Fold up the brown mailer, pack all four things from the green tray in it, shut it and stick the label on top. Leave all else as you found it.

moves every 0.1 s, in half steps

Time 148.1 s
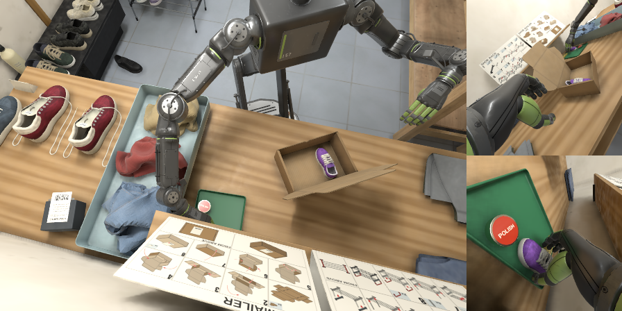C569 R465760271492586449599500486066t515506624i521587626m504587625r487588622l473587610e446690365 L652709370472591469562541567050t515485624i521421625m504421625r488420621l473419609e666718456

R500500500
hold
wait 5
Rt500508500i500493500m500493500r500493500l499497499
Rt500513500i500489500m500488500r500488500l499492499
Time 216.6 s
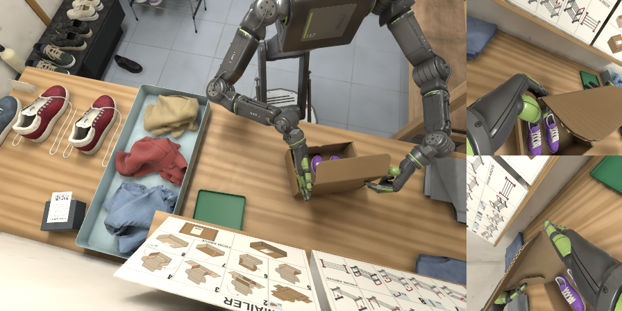C569 R574710313591517463460550424028t555604574i526641600m504654602r482645597l460626582e484711396 L609715311417554513495469595005t515466623i524448625m506445624r489457556l478458551e669692402

R502502541493500495500 L492506545466508501500
R500506540488498495500e484520527 L490510543467508502500
R500512540485498495500l500495506e484524533 L490512541470510502500
R500514540483498493500l500494507e489530539 L490516541472512501500
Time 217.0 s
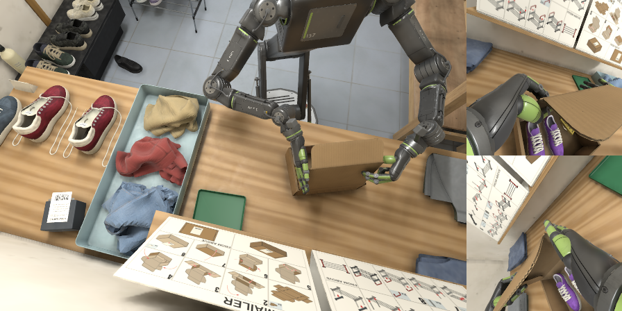C569 R573712321592512462460543419028t555604574i526641600m504654602r482645597l461625582e480715402 L608716320416555504502496600005t515467623i523448625m506446624r489457556l478458551e678700411

R502518538483498493500e495536542 L490518541472512501500t499481494i498509496m499507497
R502522538483500493500l498493508e497538545 L491522538472512501500
R502524538483500493500l498493508e501540547 L489524536472514498500
R502526536483498493500l497493507e505544551 L489526533473514497500
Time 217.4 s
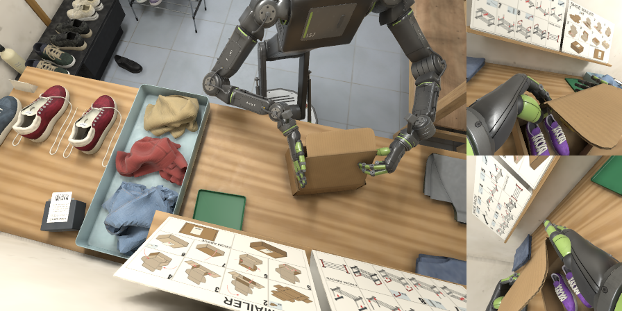C569 R572715328592506460461533414028t555604574i526641600m504654602r482645597l462625584e478722411 L608718326416555499509515598005t515468624i524450624m506446624r489457556l478458551e681707419

R504526529486498493500l496494506e514546552 L490528531475512498500t499479492i498507497m500506498
R504518520l496493506e518536538 L490532531472512498500
R505512512499498496500l495493507e516524524 L490536531470514497500
R505506506500498494500l495493507e511514512 L490536525473512497500
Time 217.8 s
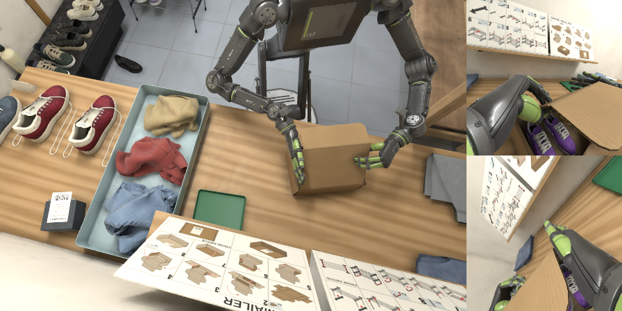C569 R571719332592502460461526412028t555604574i526641600m504654602r482645597l460623584e480729419 L607722332417555493517536592006t515469624i524450624m506445624r489457556l478458551e681715425

L490532519480510496500
hold
Rl500494506
L493514501503504500500
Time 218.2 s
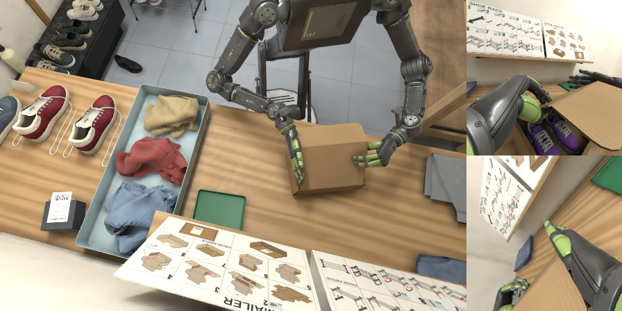C569 R571719332591502460461527412028t555604574i526641600m504654602r482645597l456623585e481729420 L607724334418556490520545587006t515468624i524449624m506445624r489457556l478458551e680719428

hold
Rl501493506
Rl502493507
R498494504504494502500 Lt498480493
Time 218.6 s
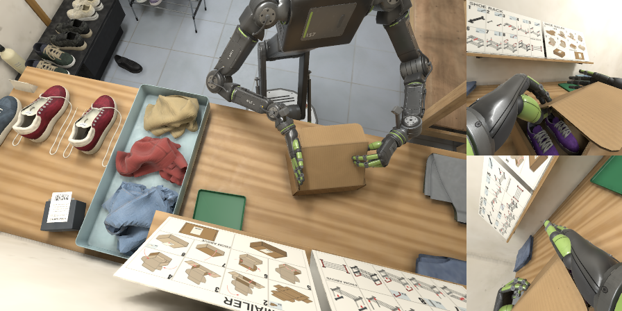C569 R571719332592503460461527412028t555604574i526641600m504654602r482645597l457622585e481729420 L607725334417555490520545587006t515468624i524449624m506444624r489457556l478458551e679719428

R484490512512488513500l503493507
R472484517514482525500l503493507
R463482519516478534500l503495505 Lt499479493
R463482519518478538500l502502498
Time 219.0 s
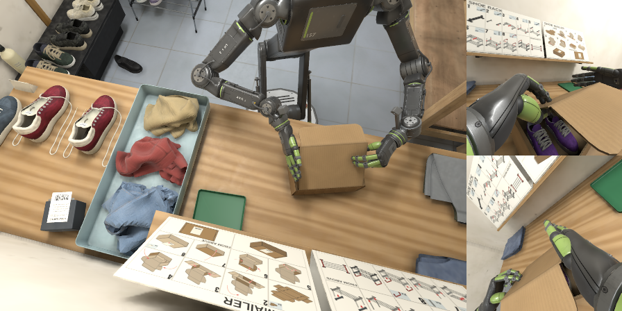C569 R565717336593525473466530411028t555604574i526641600m504654602r482645597l460615593e468713413 L607725334417555490520545587006t514468624i524449624m507444625r489457556l478458551e679720428

R473480518515476541500l501506495
R490476516509472540500l500506495
R508470515506470540500l499504496
R523464517502468541500l499502497 L496508504
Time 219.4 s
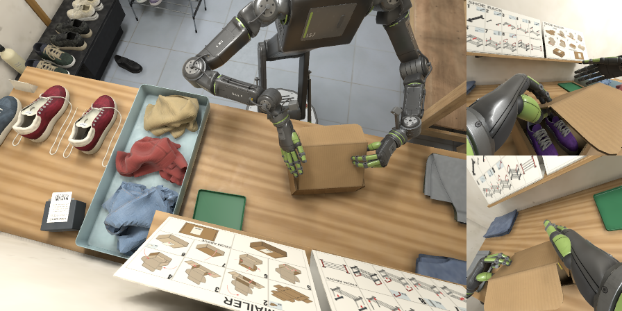C569 R563714339586550492475528407028t555604574i526641600m504654602r482645597l461621587e463696406 L607725334417555490520545587006t514468624i524449624m507444625r489457556l478458551e679720428

R535460522498464540500
R538462528496464538500l500501499
R532470533495464539500
R524476540495464539500
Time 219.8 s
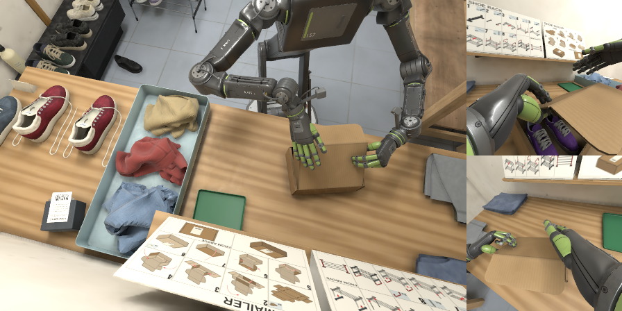C569 R570707346564576513495520402028t555604574i526641600m504654602r482645597l460623585e471689394 L607725334417555490520545587006t514468624i524449624m507444625r489457556l478458551e679720428

R521482548498464540500e534460460
R519486555498466540500
R519488561498466540500
R520492568498464540500
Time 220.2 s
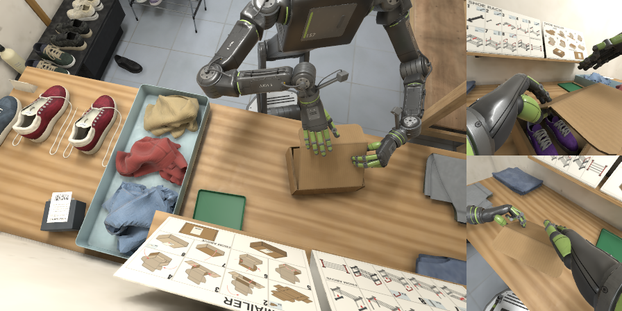C569 R574705359534591524515520403028t555604574i526641600m504654602r482645597l460623585e479680386 L607725334417555490520545587006t514468624i524449624m507444625r489457556l478458551e679720428

R518498575498464540500
R513502582498466540500
R510504587496466538500
R507514577497470532500 L497506503503504497500
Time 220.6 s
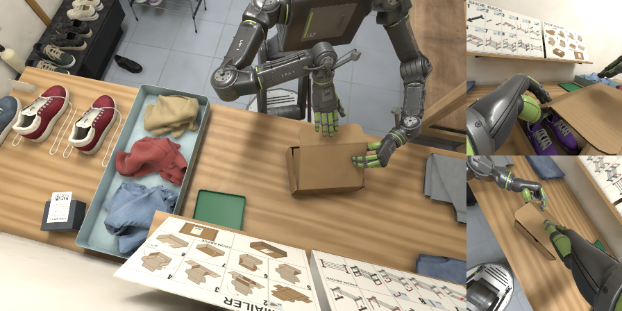C569 R576705377500596526534525409028t555604574i526641600m504654602r482645597l460623585e491674378 L607725334417555490520545587006t514468624i524449624m507444625r489457556l478458551e679720428

R504526555498478525500 L500502503500506497500
R501536531500488516500 L501500501500508497500
R499544511 L501500501500510497500t500480493i497509496m499509496
R500546500 L503502503499508499500
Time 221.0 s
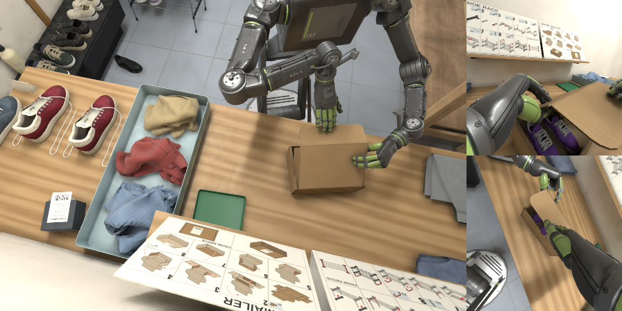C569 R575714382489596526538528412029t555604574i526641600m504654602r482645597l460623585e497675376 L607725334417555493524546585006t514467624i523448624m506444625r489457556l478458551e678720427

R500546497 L500504506497504500500
R500546494 L499506508496502498500
R501544489500500500500e491518505 L499508508493504498500
R501544480 L501510510490504498500t499484494i498508496m500508496
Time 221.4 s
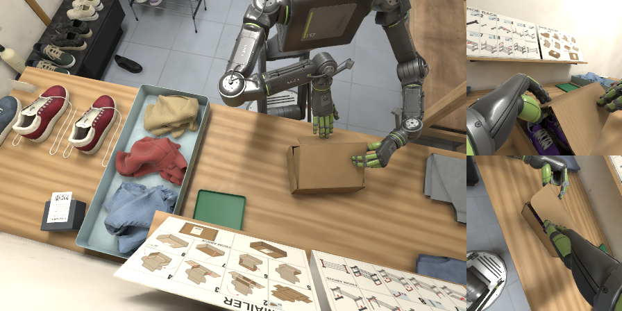C569 R576724380489596525538527412028t555604574i526641600m505653602r482645597l460623585e496680377 L607726335417555491525551582007t514467624i523448624m506443625r489457556l478458551e677722428

R501542477m500499500 L499510511489504499500t500482494i498509496m500509496
R500544482 L498516515483504499500t500480493i498510496
R499544490m499501499 L496522520476504497500
R499542499 L496526522472504495500
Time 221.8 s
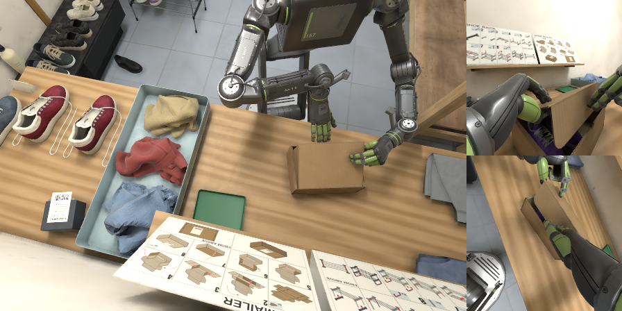C569 R576733377489596525539527412028t555604574i526641600m505652603r483643599l460623585e495685378 L607730337417553483525563573007t513467624i523448625m507443625r489457556l478458551e673727433

R498536507r499502498 L496524520475504496500
R498522507m499502498r499503497 L495518515483502496500
R498508504r498503497
Rr498503496 L497502505500504497500
